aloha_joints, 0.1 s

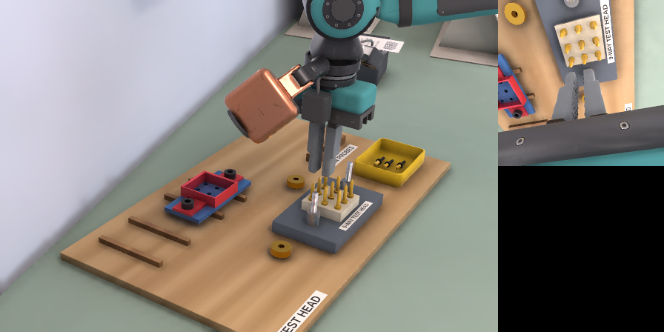R joints -33 3 97 0 80 -58, 585 345 108, 0 0 -100, -100 -2 0, 9. Camera 200 1178 575, 46 -76 -46, -84 -53 5
[-0.580, 0.054, 1.685, 0.005, 1.400, -1.007, 0.08]

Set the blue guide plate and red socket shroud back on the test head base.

[-0.548, 0.160, 1.558, 0.004, 1.422, -1.035, 0.09]
